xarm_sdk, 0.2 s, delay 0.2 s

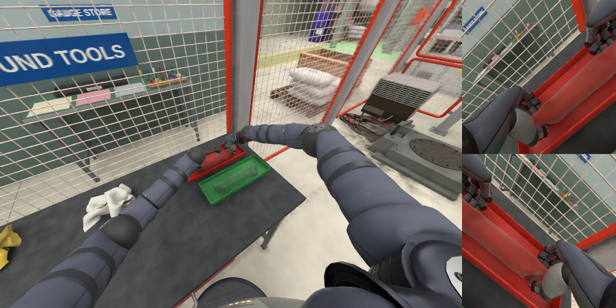R 731 -174 875, 5 2 -100, 90 43 6, 33, tips 15 23 124, 20 71 125, 4 71 125, -12 67 122, -28 70 109. L 664 16 875, 4 2 -100, -97 -22 -5, 33, tips 15 -23 124, 21 -70 126, 4 -71 125, -12 -69 122, -28 -71 109. Base. Head -15 45. Camera 129 -21 1479, 68 -18 -71, -26 -97 0
right.set_servo_cartesian([730.9, -174.1, 875.1, 176.8, 0.3, 115.4])
right.set_gripper_position(294)
right.move_thumb(14.8, 22.8, 124.1)
right.move_index(20.5, 71.0, 124.8)
right.move_middle(3.9, 71.0, 125.0)
right.move_ring(-12.3, 66.8, 121.8)
right.move_little(-28.1, 69.8, 109.5)
left.set_servo_cartesian([663.8, 15.6, 874.8, -177.3, 0.4, -77.0])
left.set_gripper_position(293)
left.move_thumb(15.1, -22.7, 124.3)
left.move_index(21.0, -70.4, 126.0)
left.move_middle(4.0, -71.1, 124.9)
left.move_ring(-12.5, -69.2, 122.1)
left.move_little(-28.2, -71.2, 109.4)
base.move(0.0, 0.0, 0.0)
head.move(-14.9, 45.0)

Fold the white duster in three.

right.set_servo_cartesian([730.8, -174.2, 875.3, 176.8, 0.3, 115.4])
right.set_gripper_position(287)
right.move_thumb(15.1, 23.1, 124.3)
right.move_index(21.4, 70.0, 124.8)
right.move_middle(3.9, 70.0, 125.0)
right.move_ring(-12.2, 71.2, 121.2)
right.move_little(-27.4, 73.0, 108.8)
left.set_servo_cartesian([663.8, 15.5, 875.1, -177.3, 0.4, -77.0])
left.set_gripper_position(284)
left.move_thumb(15.4, -22.6, 124.0)
left.move_index(21.0, -70.0, 125.2)
left.move_middle(3.9, -70.2, 124.8)
left.move_ring(-12.1, -70.5, 121.4)
left.move_little(-27.1, -72.5, 109.3)
base.move(0.2, 0.0, 0.0)
head.move(-14.8, 45.1)
